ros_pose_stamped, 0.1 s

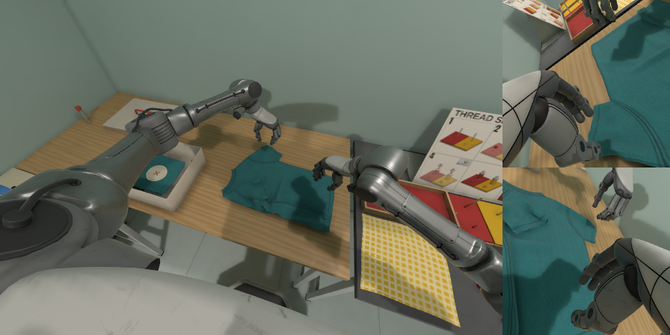R 563 -109 87, 0 0 -100, 64 77 0, 38, tips 14 23 134, 25 77 135, 6 78 135, -11 78 132. L 719 149 78, 0 1 -100, -9 100 1, 38, tips 14 -24 134, 25 -78 135, 7 -78 136, -11 -78 131. Base. Head 18 52. Camera 128 23 656, 58 19 -79, 31 -95 0
right_pose: {position: {x: 0.5630, y: -0.1088, z: 0.0872}, orientation: {x: 0.342, y: 0.940, z: -0.001, w: 0.001}}
right_gripper: {position: 0.0378}
right_thumb: {thumb_x: 0.0141, thumb_y: 0.0235, thumb_z: 0.1345}
right_index: {index_x: 0.0248, index_y: 0.0774, index_z: 0.1355}
right_middle: {middle_x: 0.0064, middle_y: 0.0776, middle_z: 0.1354}
right_ring: {ring_x: -0.0113, ring_y: 0.0782, ring_z: 0.1315}
left_pose: {position: {x: 0.7185, y: 0.1486, z: 0.0780}, orientation: {x: 0.043, y: -0.999, z: -0.007, w: 0.001}}
left_gripper: {position: 0.0380}
left_thumb: {thumb_x: 0.0141, thumb_y: -0.0237, thumb_z: 0.1343}
left_index: {index_x: 0.0248, index_y: -0.0780, index_z: 0.1353}
left_middle: {middle_x: 0.0066, middle_y: -0.0779, middle_z: 0.1355}
left_ring: {ring_x: -0.0113, ring_y: -0.0783, ring_z: 0.1312}
base: {forward: 0.0000, left: 0.0000, turn_left: 0.000}
head: {pan: 0.313, tilt: 0.906}

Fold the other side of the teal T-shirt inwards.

right_pose: {position: {x: 0.5631, y: -0.1089, z: 0.0872}, orientation: {x: 0.342, y: 0.940, z: -0.001, w: 0.000}}
right_gripper: {position: 0.0382}
right_thumb: {thumb_x: 0.0138, thumb_y: 0.0226, thumb_z: 0.1340}
right_index: {index_x: 0.0247, index_y: 0.0772, index_z: 0.1351}
right_middle: {middle_x: 0.0064, middle_y: 0.0769, middle_z: 0.1352}
left_pose: {position: {x: 0.7224, y: 0.1416, z: 0.0701}, orientation: {x: -0.035, y: -0.999, z: -0.012, w: 0.002}}
left_gripper: {position: 0.0382}
left_thumb: {thumb_x: 0.0139, thumb_y: -0.0242, thumb_z: 0.1344}
left_index: {index_x: 0.0246, index_y: -0.0781, index_z: 0.1355}
left_middle: {middle_x: 0.0066, middle_y: -0.0781, middle_z: 0.1356}
left_ring: {ring_x: -0.0113, ring_y: -0.0784, ring_z: 0.1312}
base: {forward: 0.0000, left: 0.0001, turn_left: 0.000}
